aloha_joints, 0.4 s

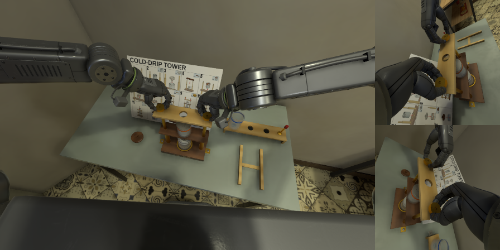R joints 111 41 -117 135 57 -49 65, 402 -45 281, -1 -1 -100, 73 68 -2, 19, tips 10 24 104, 19 56 105, 5 56 105, -8 33 49, -17 33 44. L joints 113 54 -122 124 94 -36 0, 431 111 282, -1 2 -100, -41 91 2, 19, tips 13 -24 104, 20 -57 105, 5 -55 105, -8 -33 49, -18 -34 44. Torso joints 766. Base. Head 3 59. Camera 123 3 681, 52 3 -85, 5 -100 0
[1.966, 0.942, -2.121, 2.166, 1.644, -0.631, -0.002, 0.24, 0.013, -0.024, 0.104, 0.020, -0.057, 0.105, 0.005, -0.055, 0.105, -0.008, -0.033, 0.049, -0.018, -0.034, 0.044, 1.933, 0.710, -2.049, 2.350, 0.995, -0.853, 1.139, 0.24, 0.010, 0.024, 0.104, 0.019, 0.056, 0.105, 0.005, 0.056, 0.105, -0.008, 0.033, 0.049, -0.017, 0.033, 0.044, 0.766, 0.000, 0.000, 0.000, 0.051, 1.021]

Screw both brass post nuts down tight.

[1.933, 0.940, -2.083, 2.113, 1.828, -0.667, -0.302, 0.05, 0.014, -0.051, 0.093, 0.018, -0.042, 0.100, 0.005, -0.043, 0.099, -0.008, -0.034, 0.048, -0.018, -0.035, 0.043, 1.924, 0.673, -2.030, 2.375, 0.933, -0.975, 1.355, 0.06, 0.017, 0.052, 0.092, 0.018, 0.042, 0.100, 0.004, 0.042, 0.099, -0.009, 0.034, 0.048, -0.017, 0.033, 0.044, 0.765, 0.000, 0.000, 0.000, 0.051, 1.020]
